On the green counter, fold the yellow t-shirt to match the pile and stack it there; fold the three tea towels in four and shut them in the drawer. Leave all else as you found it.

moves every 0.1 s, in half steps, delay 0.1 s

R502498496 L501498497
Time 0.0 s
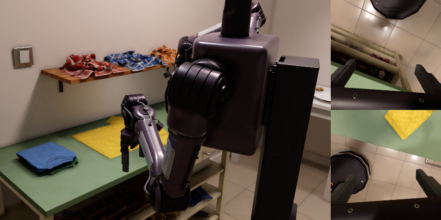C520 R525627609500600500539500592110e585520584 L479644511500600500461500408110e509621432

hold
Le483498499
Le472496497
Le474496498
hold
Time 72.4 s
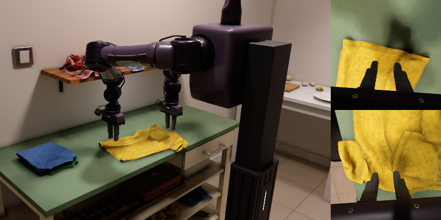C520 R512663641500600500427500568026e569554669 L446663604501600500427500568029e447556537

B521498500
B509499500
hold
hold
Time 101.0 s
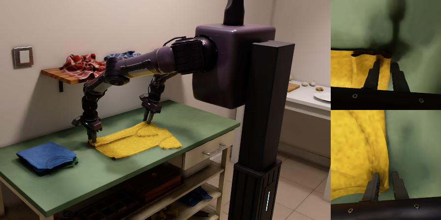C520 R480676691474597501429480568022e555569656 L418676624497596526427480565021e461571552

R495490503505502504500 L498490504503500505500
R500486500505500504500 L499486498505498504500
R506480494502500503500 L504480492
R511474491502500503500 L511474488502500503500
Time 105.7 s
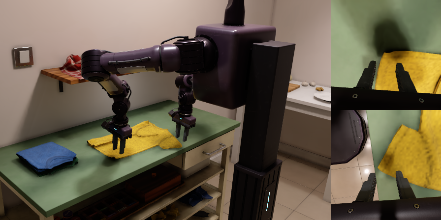C520 R526670626493600507427490568036e575562668 L455670587493599507427490568036e447560521

hold
hold
R502502499 L502502499
R501508497 L502506499
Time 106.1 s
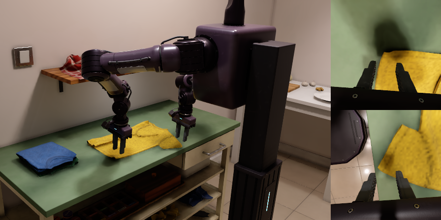C520 R527670626493600507427490568036e575562668 L455670587493599507427490568036e447560521

R499514498 L502514499
R499520498 L502520499
R502524499 L501522497
R502524499 L501522497
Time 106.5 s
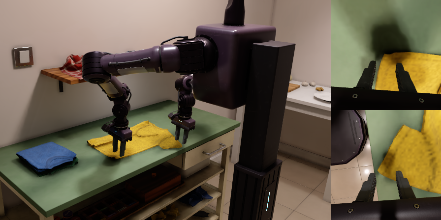C520 R526674626493600507427490568036e575564667 L455674587493600507427490568036e448562522

R499520498 L500520500
R501516497 L502518499
R502512499 L502512499
R502510499 L502508499
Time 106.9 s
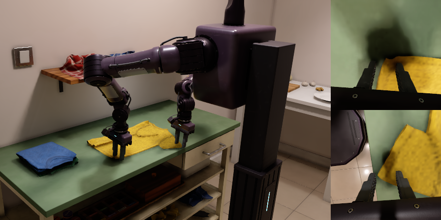C520 R526679626493600507427490568036e574567666 L455679587493600507427490568036e448565523

R502506499 L503506501
R502504499500500500497 L503504501500500500496
L501504502
R499502503501500502494 L499504503501500502493
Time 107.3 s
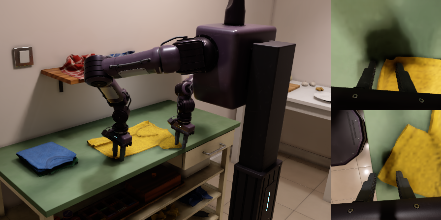C520 R526680626493600507427490568036e574568666 L455679587493600507427490568036e449565524

L499504503504500502500
R494502506504500502494e493496500 L498504504505500504489
R493502507505500504500e492496498
R491502511504500507496 L496504505502500503496
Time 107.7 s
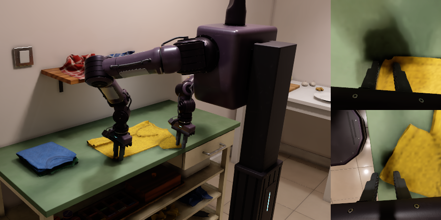C520 R526680625492599507427489567027e573567665 L455679587491599508427488568026e449566523

R491502511504502507500 L494504506505500504500
R491502511506502506495 L491504508506500506496
R489504512506500506500 L493504504504500507500
R494504506506500506496 L490504507506498506495
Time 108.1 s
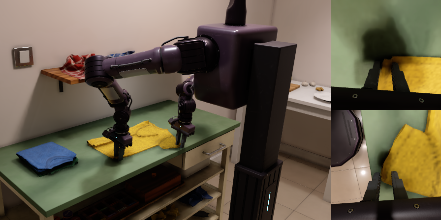C520 R525679626490599510427486567020e573567666 L455679588490599510428486568021e449566523

R493504507 L491504508505498504500
R493504507502500503491 L495504503502500503492
R489504509502500503491 L492504505502500503492
R493502507501500502495 L493502507501500502495
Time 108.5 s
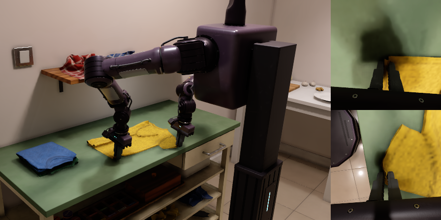C520 R524680627488599511427483567007e573567666 L454680589488599511428483567008e449566523

hold
hold
hold
hold
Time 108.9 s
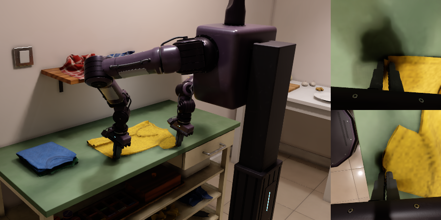C520 R523680628487599512428483567003e573567666 L453680590488599511428483567005e449566523

hold
hold
R498498501500500500500 L500500500
R498492501499500498500 L502496499499500498500
R498484504 L502492499
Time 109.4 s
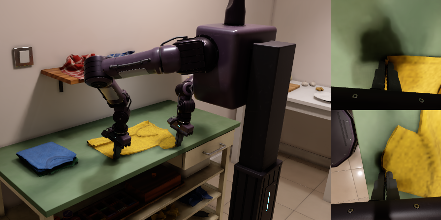C520 R523679628487599512428483567003e573567666 L453680590487598512428483567003e449566523

R499478503499500498500 L502488499499500498500
R498472501499500498500 L503484498499500498500
R497470502499500498500 L503482498499500498500
R496472505499500498500 L503484498499500498500
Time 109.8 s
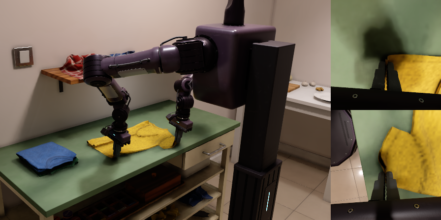C520 R522674629489599511427484567003e574565666 L453677590489599511428484567003e448565522

R494472506499500498500 L502488499496500498500
R491472508498500497500 L502490499
R491472511 L500490500499500498500e499492510
R487470513497500499500e497476502 L500492500498500497500
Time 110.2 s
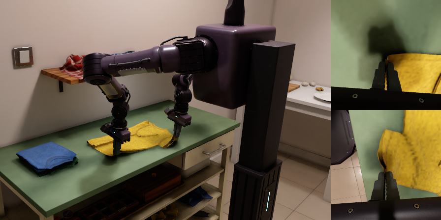C520 R520668631490599509427487567003e574561667 L453675590490599509427487567003e448563523

R483468514496500498500 L500492500
R480468518 L498490501499500498500
R478468522499500498500 L497492502499500498500
R477468523499500498500 L496492505496500498500
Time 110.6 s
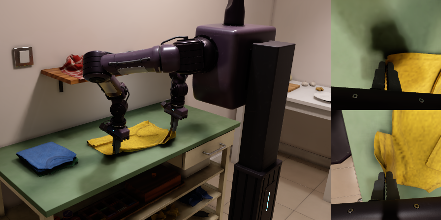C520 R516662635492599507427489567003e574556668 L452673590492599508427489568003e448562524

R475470524498500497500 L496492505
R475476524 L496494505499500498500
R473478525499500498500 L496494505499500498500
R475484524498500497500 L495494503498500497500
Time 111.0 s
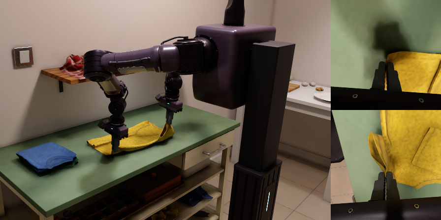C520 R510656640493600506427491568003e573553668 L451672592494600506427491568003e448561525

R475490524 L496496505
R475496524497500499500 L496498505499500498500
R475498524497500502500 L496500505497500499500
R475500524497500502500 L495500503496500498500
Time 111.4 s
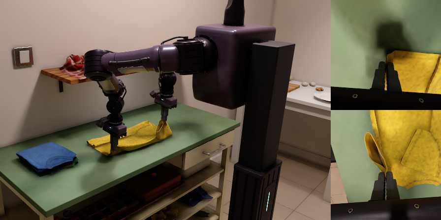C520 R504654646495600504427494568003e570552667 L449671593495600505427493568003e448561527

R473502525 L496498505
R472504526497500502500e477500491 L496498505499500498500
R472506526 L495500503499500498500
R473504528498500501500 L495500503498500497500
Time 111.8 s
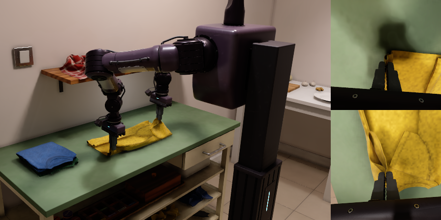C520 R498655652494600502427494568003e567552666 L448672594497600503427496568003e449561529

R473506525496500501500 L496500505
R473506525 L496500505499500498500
R475508524497500502500 L496500505497500499500
R478508522 L495500503496500498500
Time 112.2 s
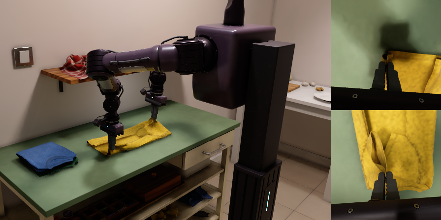C520 R491657658493600499427496568003e563553664 L446672595499600502427498568003e449562531

R480508520498500501500 L497500502
R482512519498500501500 L498500504499500498500
R480516518497500502500 L498502504499500498500
R482522519498500504500 L497504502499500498500
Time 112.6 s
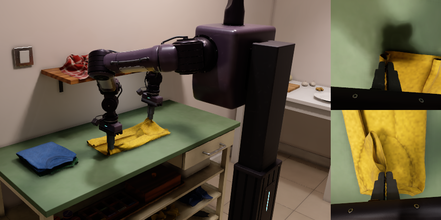C520 R486660662492600497427496568003e559556661 L445672597500600500427500568003e450562534

R483526518 L497506502499500498500
R483530518499500503500 L498506504499500498500
R482532517499500503500 L498506504499500498500
R484532515498500504500 L497506502499500498500
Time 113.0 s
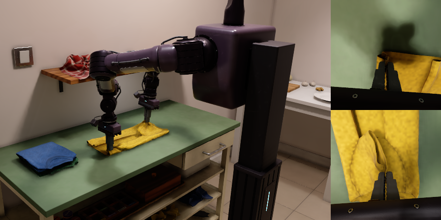C520 R482666667490599496427496568003e554560657 L444674598502600499427502568003e451563536

R485530514 L497506502497500499500
R489528512499500503500 L498506501497500499500
R491524508499500503500 L500504500499500498500
R496516505498500504500 L500502500499500498500
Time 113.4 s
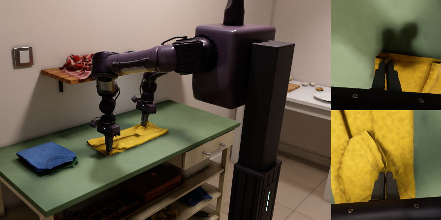C520 R478673670489599494427495568003e549566652 L443676598503600497427504568003e452564538

R498508501 L501500502499500498500
R503502501
R506500498501500502500
R506498498
